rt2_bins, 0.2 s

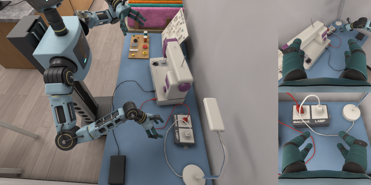R 531 -402 140, 66 -20 -73, -19 -98 10, 70, tips 19 -43 131, 19 43 131, -19 43 131, -19 -43 131. L 416 87 448, 57 -65 -50, -76 -65 -2, 112, tips 19 66 131, 19 -66 131, -19 -66 131, -19 66 131. Base. Camera 429 -621 867, 0 54 -84, 100 -3 -2

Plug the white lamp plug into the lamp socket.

0 122 128 130 129 139 126 94 128 128 128 128 128 128 128 128 128 128 128 128 128 128 128 128 128 128 0 128 128 128 128 128 128 128 128 128 128 128 128 128 128 128
